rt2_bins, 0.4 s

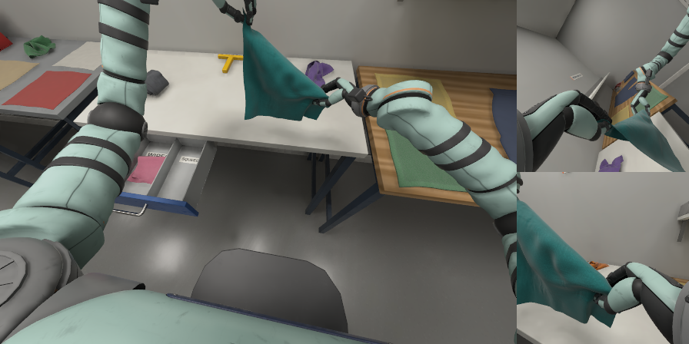R 580 -63 989, 14 73 -67, 98 -1 19, 0, tips 13 37 102, 17 49 104, 4 49 104. L 581 115 1159, 11 -49 -87, -19 84 -50, 0, tips 12 -39 102, 17 -44 104, 4 -46 104. Base. Head 10 50. Camera 159 13 1305, 49 11 -87, 17 -98 -3

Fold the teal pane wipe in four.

0 124 112 161 79 120 119 254 128 128 128 128 128 128 128 128 128 124 146 110 128 128 175 255 128 128 128 128 128 128 128 128 128 128 128 128 128 128
